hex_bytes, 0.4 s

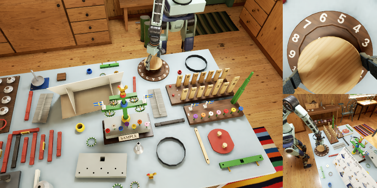R 87 1071 1043, 0 100 0, -57 0 -82, 128. Base. Camera 1108, 0 81 58, 100 0 0

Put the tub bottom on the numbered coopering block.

7FC80081D800800800217800800800
